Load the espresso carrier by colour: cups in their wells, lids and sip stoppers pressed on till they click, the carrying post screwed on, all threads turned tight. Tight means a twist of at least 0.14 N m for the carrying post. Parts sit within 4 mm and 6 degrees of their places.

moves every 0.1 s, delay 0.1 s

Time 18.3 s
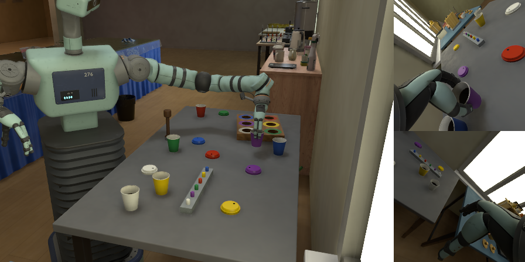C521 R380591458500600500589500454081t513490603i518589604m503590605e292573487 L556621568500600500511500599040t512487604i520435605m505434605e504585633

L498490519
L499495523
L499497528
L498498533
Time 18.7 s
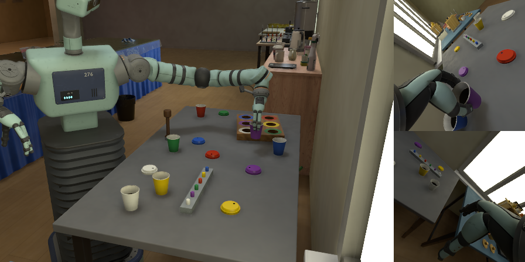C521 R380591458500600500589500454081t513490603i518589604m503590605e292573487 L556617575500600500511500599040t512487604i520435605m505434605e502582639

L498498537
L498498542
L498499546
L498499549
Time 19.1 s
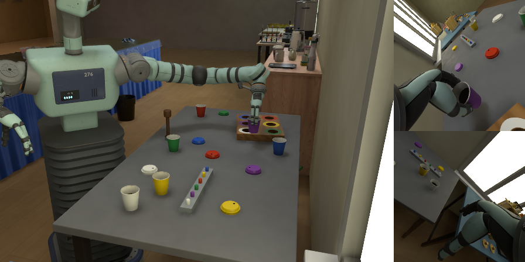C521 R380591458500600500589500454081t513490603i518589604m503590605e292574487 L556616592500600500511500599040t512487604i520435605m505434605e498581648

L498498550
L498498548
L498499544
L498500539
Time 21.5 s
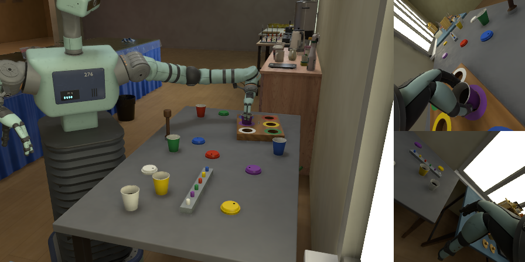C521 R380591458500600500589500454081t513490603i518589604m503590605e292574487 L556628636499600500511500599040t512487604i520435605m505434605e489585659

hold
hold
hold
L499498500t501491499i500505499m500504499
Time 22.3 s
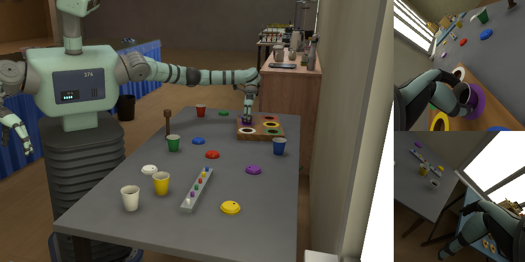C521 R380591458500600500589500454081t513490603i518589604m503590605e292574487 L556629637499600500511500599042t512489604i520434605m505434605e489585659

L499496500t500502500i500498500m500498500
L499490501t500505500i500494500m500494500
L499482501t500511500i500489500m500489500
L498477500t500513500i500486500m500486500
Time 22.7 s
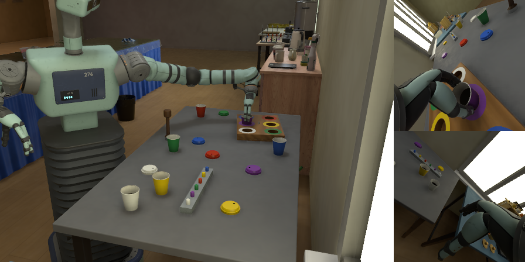C521 R380591458500600500589500454081t513490603i518589604m503590605e292574487 L556628637499600500511500599048t512492604i520431605m505430605e489585659

L499477497m500490500
L503484489500498500500
L506493479500495500500
L511498466500492500500
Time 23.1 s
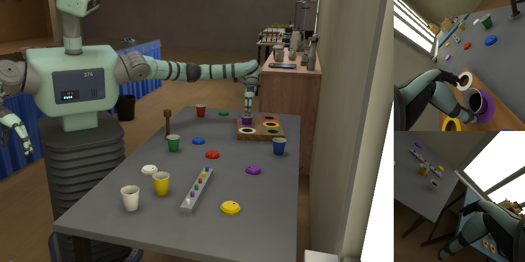C521 R379591458500600500589500454081t513490603i518589604m503590605e292574487 L556620634500600500510500600074t512504604i520417605m505417605e490580660

L515498455499490500500
L516498450499489499500
L516498448500489499500
L517497448500489499500
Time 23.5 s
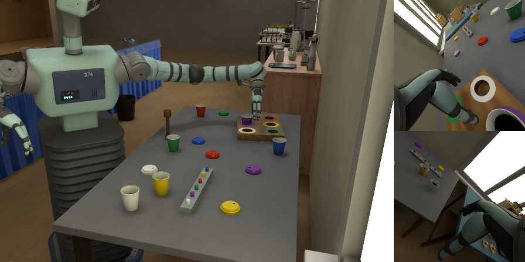C521 R380591458500600500589500454081t513490603i518589604m503590605e292574487 L563620616499600500496500600075t512505604i520417605m505417605e494582654

L517498448499488500500
L517498447499488499500
L517498448499489499500
L516497450499489499500
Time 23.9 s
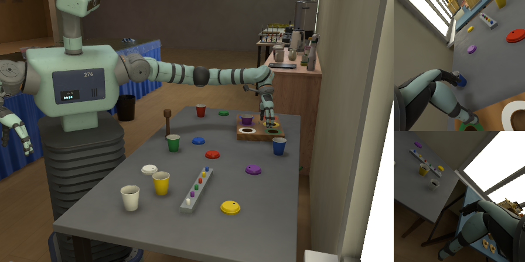C521 R380591458500600500589500454081t513490603i518589604m503590605e292574487 L570620593499600501478499598075t512505604i520417605m505417605e501582642

L515498454499490499500
L512502464500492499500
L508506474500494499500
L504508485
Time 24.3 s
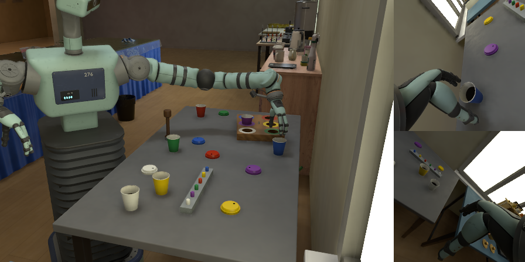C521 R380591458500600500589500454081t513490603i518589604m503590605e292573487 L577620573499600500465499593075t512505604i520417605m505417605e506582626

L501507493499498499500
L499504498
L498500500500500500500
hold
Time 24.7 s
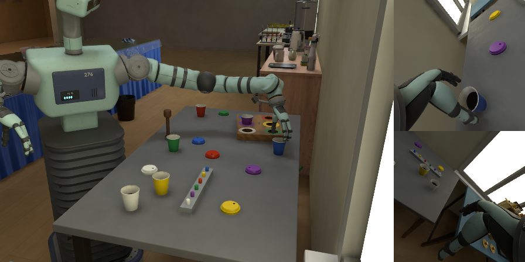C521 R380591458500600500589500454081t513490603i518589604m503590605e292573487 L579624568500600500461500592075t512505604i520417605m505417605e507584622

hold
L499504501t500496500i500503500m500503500
L500510502t500491500i500508500m500509500
L500512502t500488500i500512500m500513500
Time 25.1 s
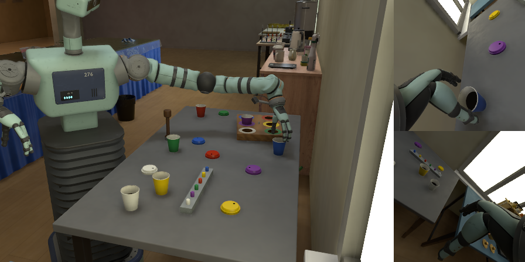C521 R379591458500600500589500454081t513490603i518589604m503590605e292573487 L579625568499600500461500592074t512504604i520418605m505417605e507584622

L499512501t500488500i500511500m500512500
L498509500t500489500i500511500m500511500
L498505500t500496500i500501500m500502500
Lt501492500i500502500m500502500
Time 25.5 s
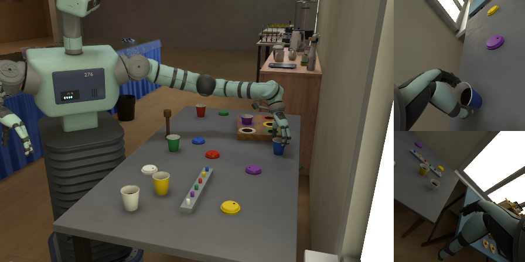C521 R380591458500600500589500454081t513490603i518589604m503590605e292573487 L579631569499600500461500592047t512491605i520431606m505431605e506587620

Lt501487499i499504500m500504499
Lm500506499
Lt501487498i499507499m500508499
Lt501487498i500508499m500509499
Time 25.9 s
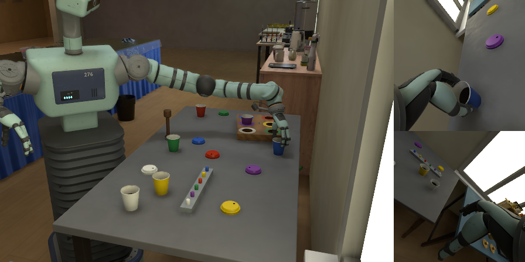C521 R379591458500600500589500454081t513490603i518589604m503590605e292573487 L579632569499600500461500592043t513488605i520431606m505432605e506587620

Lt501487498
L499498501
L499494501
L498488501
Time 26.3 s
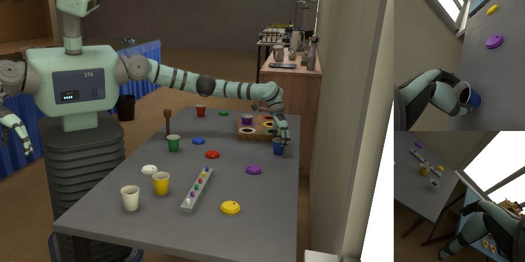C521 R380591458500600500589500454081t513490603i518589604m503590605e292573487 L579632569499600500461500592041t513487604i520433605m505434605e506587620

L498478501
L498469502
L497463506
L496461510
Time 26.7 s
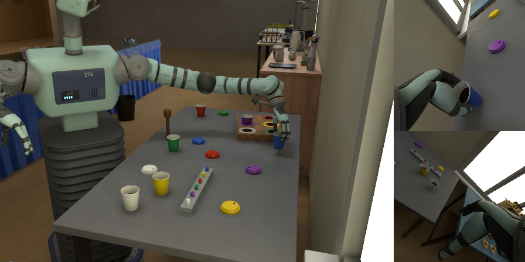C521 R380591458500600500589500454081t513490603i518589604m503590605e292573487 L579624569499600500461500592040t513487604i520434605m506434605e507584622

L495466515
L494474519
L493484524
L492492529
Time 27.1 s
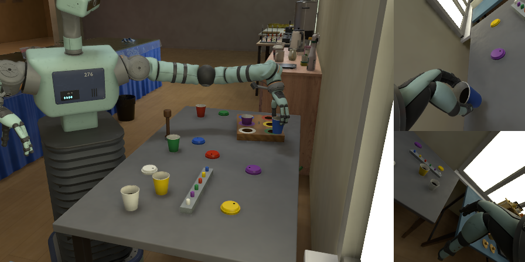C521 R380591458500600500589500454081t513490603i518589604m503590605e292573487 L578610575500600500461500592040t513486604i520434605m506434605e506577629

L491496534
L490498539
L488499544
L487499547
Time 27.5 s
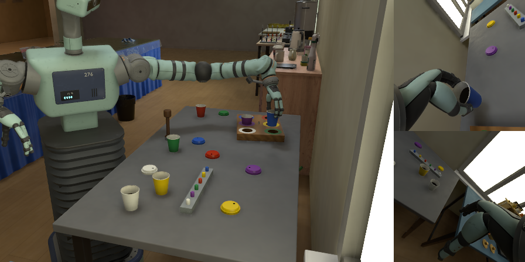C521 R380591458500600500589500454081t513490603i518589604m503590605e292574487 L574608592500600500461500592040t513486604i520434605m506434605e500576645

L487498550
L486498552
L486499553
L487499552
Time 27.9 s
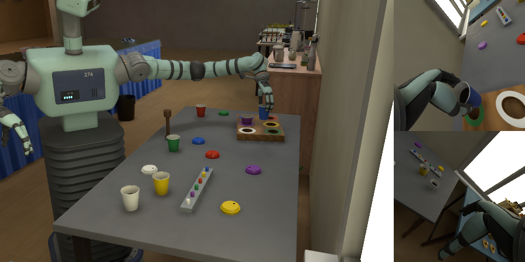C521 R380591458500600500589500454081t513490603i518589604m503590605e292574487 L569608612500600499461501592040t513486604i520434605m506434605e494577655

L487499551t499488498
L487499550
L488499547
L489500543
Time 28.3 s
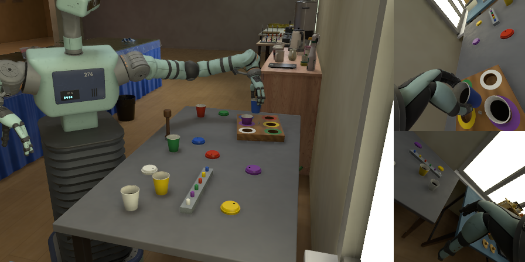C521 R380591458500600500589500454081t513490603i518589604m503590605e292574487 L564608634500600499461501592040t512486604i520434605m506434605e487579664

L490500538
L491502533
L492508527
L493514523
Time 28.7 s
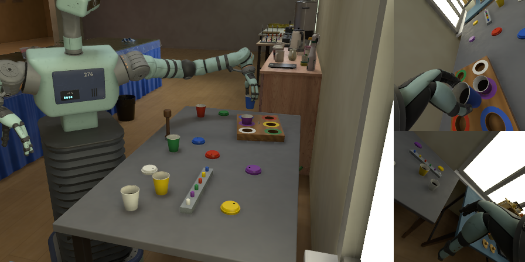C521 R380591458500600500589500454081t513490603i518589604m503590605e292574487 L560609653500600500461500592040t512486604i520434605m506434605e483578668

L495518518
L496519513t502488498
L497514508
L498507504
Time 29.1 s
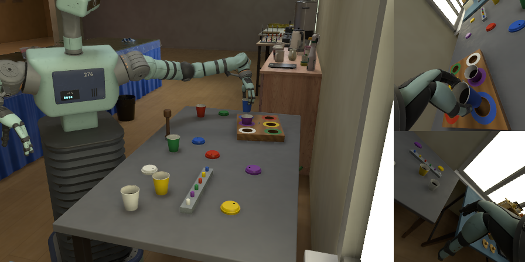C521 R380591458500600500589500454081t513490603i518589604m503590605e292574487 L558617659499600500461500592040t512486604i520434605m506434605e482581668

L498502502
hold
hold
hold
